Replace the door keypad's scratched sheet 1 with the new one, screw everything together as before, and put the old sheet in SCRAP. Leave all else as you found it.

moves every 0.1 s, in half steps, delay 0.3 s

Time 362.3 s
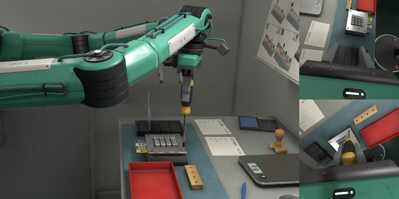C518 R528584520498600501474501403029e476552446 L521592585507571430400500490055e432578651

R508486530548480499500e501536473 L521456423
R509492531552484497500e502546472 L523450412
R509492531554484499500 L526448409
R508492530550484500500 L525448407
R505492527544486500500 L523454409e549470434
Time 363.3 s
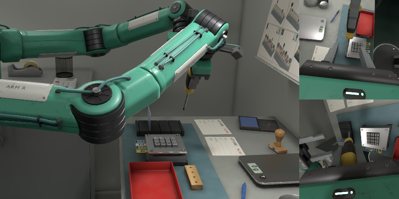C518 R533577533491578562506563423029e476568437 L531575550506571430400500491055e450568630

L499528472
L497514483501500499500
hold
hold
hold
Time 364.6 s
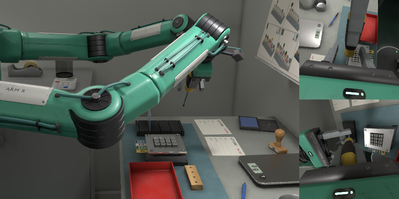C518 R533577534491575566507567426029e476570437 L533584538507571430400500491055e454572623

L497498500500500500460
L497498500500500500460
L499498499500500500470
hold
hold
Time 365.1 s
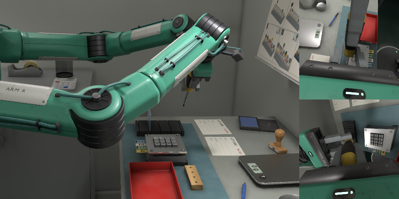C518 R533577534491575566507567426029e476570437 L533584538507571430400500491027e454572624

R494498500500498500526
hold
hold
R499498499
hold
hold
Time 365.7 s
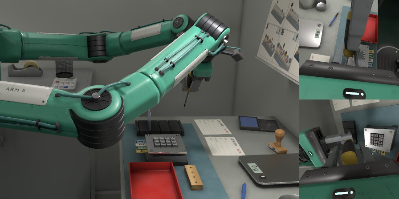C518 R533577534491575566508567426055e476570437 L533584538507571430400500491026e454572623

R497492494
R500480483
R502464469
R503448453
R501440438 L497500500501494501500
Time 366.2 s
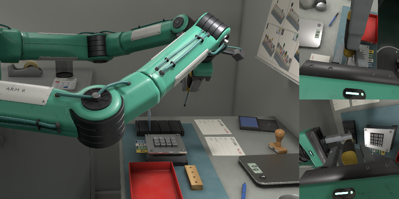C518 R533575533491575566508567426055e476569436 L533584538507571430400500491026e454572623

R497444422 L499504499506486506500
R488456414 L501512496509474511500
R478472407 L507522493515460517500
R472486404e478508427 L508530494520448522500e507472490
R471492403e473506427 L507532493525440526500e514460480
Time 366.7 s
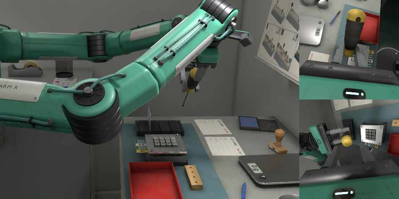C518 R533563518491575566508567426055e475565430 L533585538509573432401497484026e454572624

R471492403e470508430 L507534496526434528500e516464471
R471492403e470510436 L507536496526432528500e519466460
R471494409e467510439 L506536494525432529500e521468449
R471494414e469504446 L504536496525430529500e527470434
R477494431 L501534496525430529500
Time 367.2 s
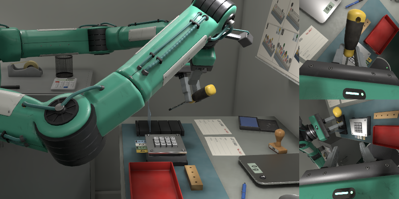C518 R526560490491575566508567426055e466566406 L536595536520589459429484431026e456563619

R483494451 L501534496523430528500
R489496473 L503532494520430525500
L503532491518428522500
R497498500 L501528490513426518500e515502429
L501528487509424514500e513506435
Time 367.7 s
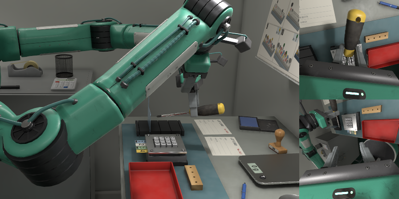C518 R521559474491574566508567426055e459567395 L537605534511599489488491401026e462558602

L504524484506424508500e509510442
L505526483503422506500e506516448
L505520483500422500500e505514463
L505520483500422497500e506516464
L507520481500422497500e503512462
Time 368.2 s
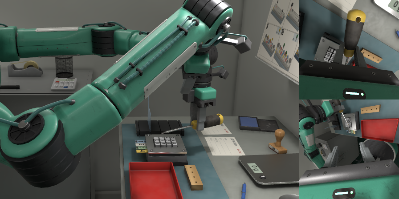C518 R521559474491575566508567426055e459567395 L539613530500600501554500416026e465559587

L507526481499422499500
L508522483499422499500
L507520481500422497500
L505526483500430497500
L504540487500444497500
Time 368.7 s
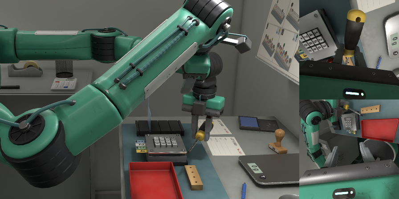C518 R521559474491575566508567426055e459567395 L541620525500600500596500472026e466563579

L501554493500464500500
L499556499500484500500
L496548502e500524483
L497534503
L497518500
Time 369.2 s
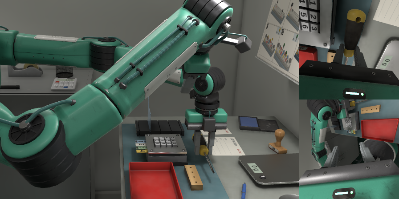C518 R521559474491575566508567426055e459567395 L543630522500600501599500514026e465568574

hold
L496500502
hold
hold
hold
hold
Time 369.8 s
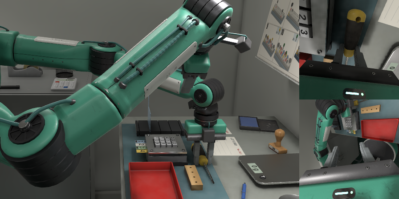C518 R521559474491575566508567426055e459567395 L543636522500600501599500515026e465572573

R497496503
hold
hold
hold
L496500502500500500518
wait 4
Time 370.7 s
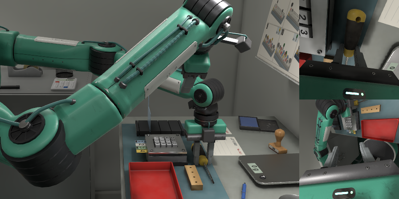C518 R521559474491575566508567426055e459567395 L543637522500600501599500515038e465572573

hold
L499488501
L499472501
L496446502
L493422504500502500500
L489408514500516500500
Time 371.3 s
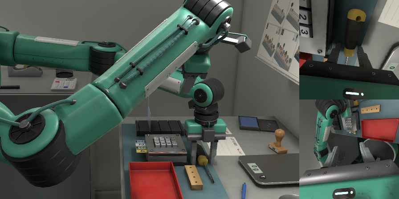C518 R521559474491575566508567426055e459567395 L543634522500600501599500515044e465571573

R497498503 L482406530500536500500e500452541
L474418547499556501500e499452559
L465438560500574503500
L459454569500586503500
L458460570500592503500
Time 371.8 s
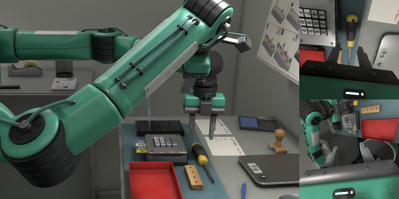C518 R521559474491575566508567426055e459567395 L540613527501600500600499491044e465559583

L458462573500594503500
L456464572500594503500e479484577
L458468573500594503500e475486576
L456470572500594503500e473490571
L458478573500592503500e469500573
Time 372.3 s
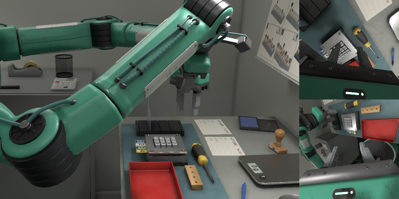C518 R521559474491575566508567426055e459567395 L529602545501600501561500421044e461554607

L458484573500592503500e469500567
L458492573500594503500
L455498573500594503500
L456502575500594503500
L458504573500594503500e458510562
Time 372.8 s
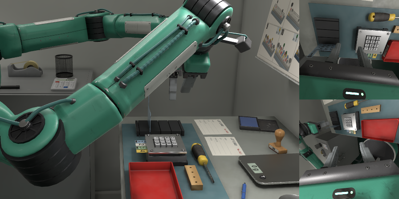C518 R521559474491575566508567426055e459567395 L520597561501600500489501401044e454552623

L458506570500592503500e455506559
L458506570501590501500
L462504563501582501500
L467502555500570503500
L475504540500552503500
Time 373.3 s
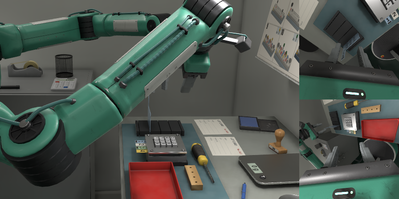C518 R521559474491575566508567426055e459567395 L508599582500600501414501449044e440556644

L482502527500536500500
L489500514500522500500
hold
hold
hold
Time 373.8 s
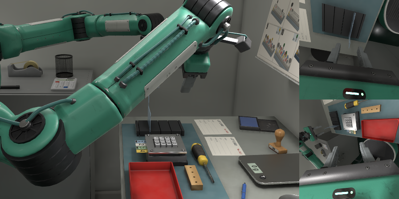C518 R521559474491575566508567426055e459567396 L502600592500600500401501490044e432558652

L497498500
L497500500500500500480
L497510500
L497522497
L497532497
L497534500e499508501
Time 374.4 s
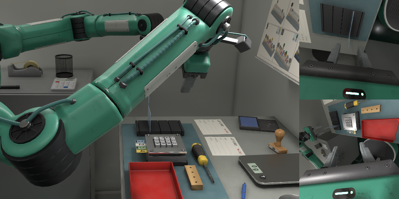C518 R521559474491575566508567426055e459567396 L502601592500600500400500491024e432558652

L499532501e499508501
L497524500
L497514500
hold
hold
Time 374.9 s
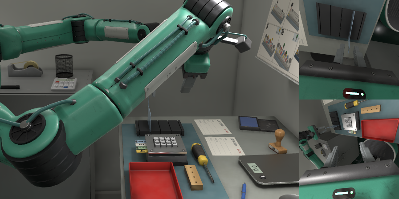C518 R521559474491575566508567426055e460568396 L502608592500600501400500491024e432560652

L499498499
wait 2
L497498500500500500494
hold
L499498501500500500494
hold
L497498500500500500496
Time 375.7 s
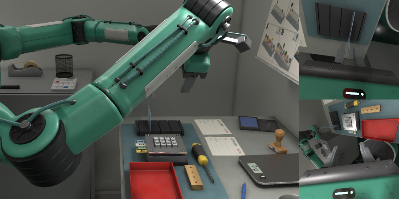C518 R521559474491575566508567426055e460568396 L502610592500600501400500491018e432561652

hold
L497498500500500500497
hold
hold
hold
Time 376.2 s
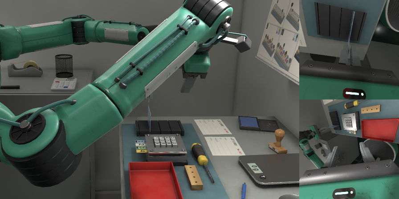C518 R521559474491575566508567426055e460568396 L502610592500600501400500491007e432561652

hold
hold
hold
hold
hold
L497498500500500500500
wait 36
L499486499
L499472499
L499458499
L499452499500498500500
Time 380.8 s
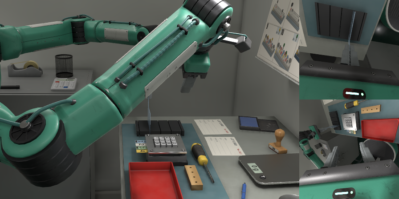C518 R521559474491575566508567426055e459568396 L502610592500600501400500490001e432561652

L497444492499490501500
L495442479497476503500
L495456462494458503500
L495476448493444504500e521484478
L494488442492436506500
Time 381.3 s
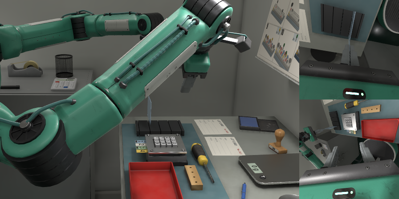C518 R521559474491575566508567426055e459568396 L502598591499600500401499485001e433557651

L494490439492434506500
L494490439490432507500
L494490439490432507500
L496490438489434506500
L496492435490434504500e518494478
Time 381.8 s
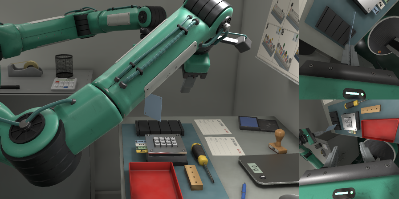C518 R521559474491575566508567426055e459567395 L501592575496599491426491433001e439554645

L494492428487434507500e518494478
L494494420485434507500e519500477
L494500408478440506500e521510475
L493506397472446506500e522518474
L492510390468460505500e523528473
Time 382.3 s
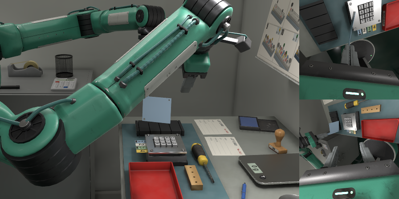C518 R521559474491575566508567426055e459567395 L500590557499598478478478405001e443553639

L493514386462474502500e523540473
L492518387460488498500e521552475
L492520387459496497500e521558473
L490520388457498495500
L490520388457500495500
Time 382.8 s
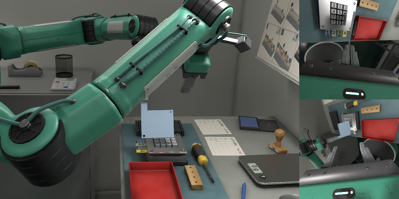C518 R521559474491575566508567426055e459567395 L499593531505589454509454412001e448558634

L492520390459500494500
L492524393462500494500e515570459
L492536410469500495500
L494548431479500496500
L499560455489500497500
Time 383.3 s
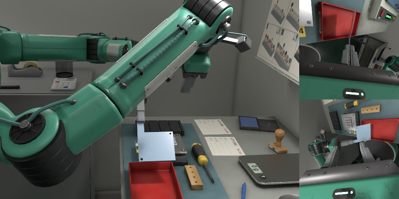C518 R521559474491575566508567426055e459567396 L498600499509564424508424436001e454577623

L501562470
L500556483
L498546493
L499536499e497518494
L497526500e497512497
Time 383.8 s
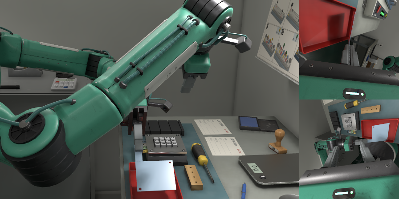C518 R521559474491575566508567426055e459567395 L498615487510557418507418444001e454590616

L499514501e499508499
hold
hold
hold
L497500500500500500523
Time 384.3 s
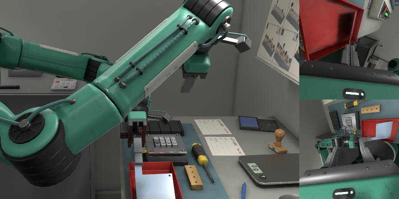C518 R521559474491575566508567426055e459567395 L498621486510556418506417444001e454593615

hold
hold
L499496501
L499496504
L496490513
L495482523
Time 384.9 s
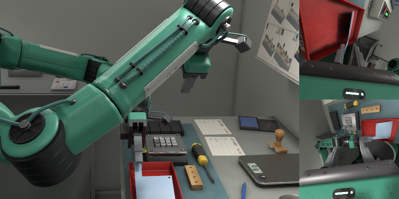C518 R521559474491575566508567426055e459567395 L498621486510556418506417444024e454593615

L495474531
L495466534
L494448533
L495428528
L496412524e502452518
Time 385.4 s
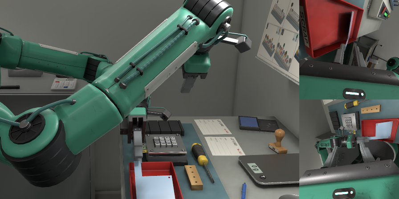C518 R521559474491575566508567426055e459567395 L497618490510556418506417444024e452592619

L496408521
L495406520
L495412520
L498428517
L496450513
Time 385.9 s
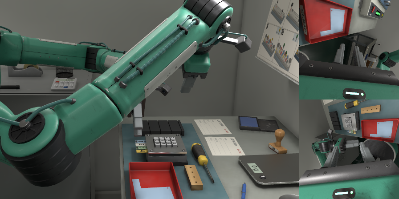C518 R521559474491575566508567426055e459567395 L496597497510556418506417444024e452580625

L497474506
hold
L499498501
hold
hold
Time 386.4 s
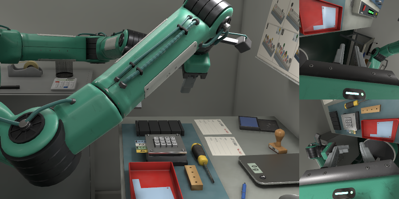C518 R521559474491575566508567426055e459567395 L496584500510556418506417444024e452574627

hold
hold
hold
hold
hold
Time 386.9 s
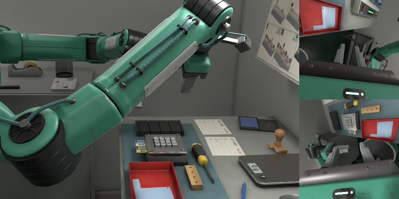C518 R521559474491575566508567426055e459567395 L496584501509556418506417444024e452575627

hold
hold
hold
hold
hold
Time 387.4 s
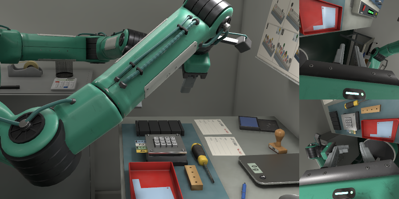C518 R521559474491575566508567426055e459567395 L496584501509556418506417444024e452575627

done
